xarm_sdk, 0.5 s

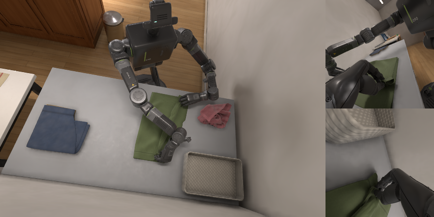R 705 -176 33, -26 -46 -85, 93 -34 -10, 0, tips 19 39 123, 22 54 127, 6 50 125, -13 53 123, -29 54 110. L 403 110 35, -27 -47 -84, 1 87 -49, 0, tips 14 -39 124, 22 -52 126, 5 -55 126, -13 -53 122, -29 -54 110. Base. Camera 749 -307 1039, -30 24 -92, 37 92 12
right.set_servo_cartesian([705.4, -175.6, 33.2, -173.0, 31.1, 73.7])
right.set_gripper_position(0)
right.move_thumb(19.5, 39.3, 123.2)
right.move_index(22.0, 53.7, 126.6)
right.move_middle(6.2, 49.6, 124.7)
right.move_ring(-13.1, 52.9, 122.7)
right.move_little(-28.7, 53.7, 110.0)
left.set_servo_cartesian([402.8, 110.2, 34.7, -149.6, -13.3, 171.5])
left.set_gripper_position(0)
left.move_thumb(13.6, -38.8, 124.2)
left.move_index(22.0, -51.6, 125.7)
left.move_middle(4.8, -54.6, 125.8)
left.move_ring(-13.3, -52.6, 122.3)
left.move_little(-28.7, -53.6, 109.9)
base.move(0.0, 0.0, 0.0)

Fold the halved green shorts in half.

right.set_servo_cartesian([705.4, -175.8, 33.2, -173.0, 31.1, 73.7])
right.set_gripper_position(366)
right.move_thumb(15.2, 18.9, 124.2)
right.move_index(21.1, 74.9, 125.3)
right.move_middle(3.7, 75.2, 125.3)
right.move_ring(-12.6, 74.2, 121.7)
right.move_little(-28.2, 75.9, 109.4)
left.set_servo_cartesian([403.7, 111.0, 35.6, -149.6, -13.3, 171.5])
left.set_gripper_position(359)
left.move_thumb(14.8, -19.1, 124.5)
left.move_index(21.1, -74.5, 125.7)
left.move_middle(4.3, -74.3, 125.9)
left.move_ring(-12.6, -74.8, 121.9)
left.move_little(-28.2, -76.2, 109.5)
base.move(0.1, 0.1, 0.0)
